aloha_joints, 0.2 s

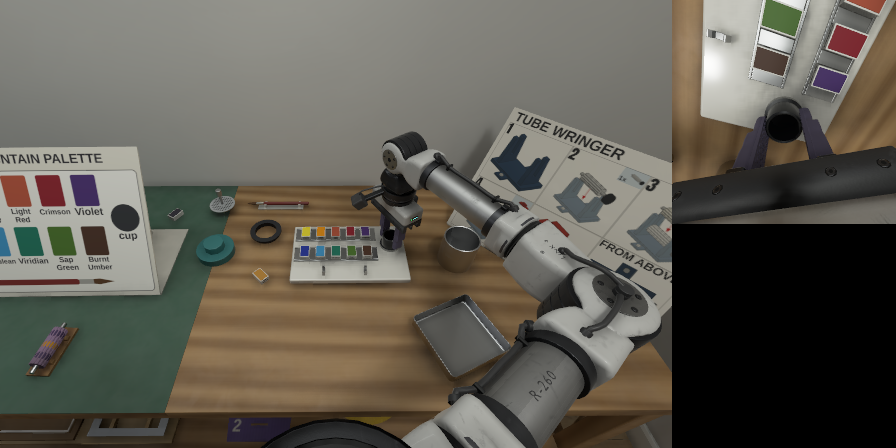R joints 61 85 -88 95 85 -92 94, 766 -125 42, 1 -1 -100, 86 51 0, 36. Torso joints 652. Base. Head 0 45. Camera 251 0 596, 71 0 -71, 0 -100 0
[1.059, 1.484, -1.536, 1.657, 1.476, -1.612, 1.632, 0.33, 0.652, 0.000, 0.000, 0.000, 0.000, 0.784]

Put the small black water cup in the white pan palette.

[1.052, 1.484, -1.538, 1.649, 1.474, -1.613, 1.631, 0.00, 0.652, 0.000, 0.000, 0.000, 0.000, 0.783]
